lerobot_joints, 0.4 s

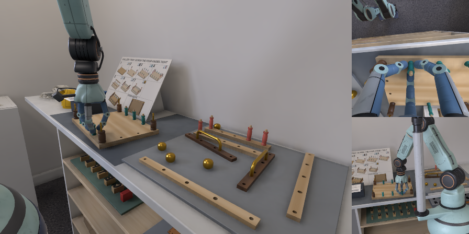R joints -41 25 122 -11 27 -4, 292 270 44, 0 0 -100, 58 81 0, 17, tips 0 -15 146, 14 9 146, -15 9 146. Torso joints 280. Base. Camera 33 -362 284, 69 66 -30, 70 -71 3
{"j1.pos": -40.8, "j2.pos": 25.2, "j3.pos": 122.2, "j4.pos": -11.1, "j5.pos": 27.1, "j6.pos": -3.8, "grip.pos": 12, "thumb_x.pos": 0.0, "thumb_y.pos": -15.5, "thumb_z.pos": 146.2, "index_x.pos": 14.5, "index_y.pos": 9.1, "index_z.pos": 146.0, "middle_x.pos": -14.8, "middle_y.pos": 8.6, "middle_z.pos": 146.1, "t1.pos": 280.0, "forward.pos": 0.0, "left.pos": 0.0, "turn_left.pos": 0.0}

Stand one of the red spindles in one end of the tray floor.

{"j1.pos": -40.8, "j2.pos": 24.2, "j3.pos": 122.3, "j4.pos": -10.7, "j5.pos": 28.1, "j6.pos": -4.2, "grip.pos": 18, "thumb_x.pos": 0.0, "thumb_y.pos": -20.7, "thumb_z.pos": 146.3, "index_x.pos": 17.4, "index_y.pos": 10.6, "index_z.pos": 146.1, "middle_x.pos": -17.7, "middle_y.pos": 10.1, "middle_z.pos": 146.2, "t1.pos": 280.0, "forward.pos": -0.2, "left.pos": -0.2, "turn_left.pos": 0.0}
